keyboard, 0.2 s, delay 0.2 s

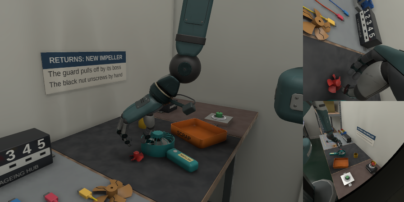R -39 249 521, -6 96 29, -98 0 -19, 22, tips 15 28 124, 21 65 125, 4 65 125. Camera 1111, 0 25 97, 100 -1 0

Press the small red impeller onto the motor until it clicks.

> f14 i1 q1
